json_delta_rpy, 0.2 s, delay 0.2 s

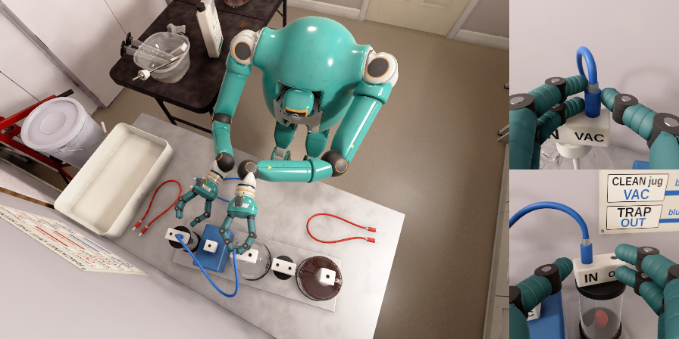R 672 -213 198, 99 -16 -3, -16 -99 4, 39, tips 0 -29 145, 12 27 147, -12 27 147. L 706 -1 287, 97 22 -4, 22 -97 -4, 12, tips 0 14 144, 12 -14 146, -12 -16 146. Base. Camera 746 148 1006, -35 -24 -90, -37 92 -10

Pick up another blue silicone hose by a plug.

{"right": {"grip": 0.32}, "left": {"position": {"x": -17.1, "y": -3.8, "z": 0.9}, "grip": 0.19, "thumb": {"thumb_x": 0.0, "thumb_y": -2.3, "thumb_z": -0.5}, "middle": {"middle_x": 0.0, "middle_y": 1.0, "middle_z": -0.2}}}
